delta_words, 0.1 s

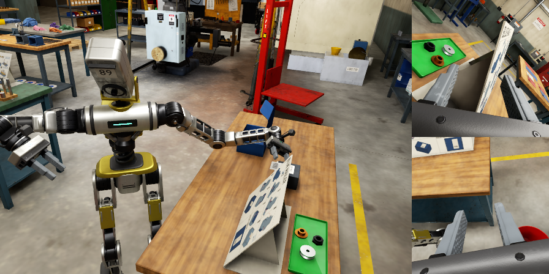R -442 550 772, 76 64 -12, -16 0 -99, 40. L 364 689 1112, -3 12 -99, -87 -49 -3, 60. Base. Camera 887, 2 47 88, 100 -4 0

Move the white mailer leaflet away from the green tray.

R right 0 L left 2 down 1 near 4 cw 2 B500500500
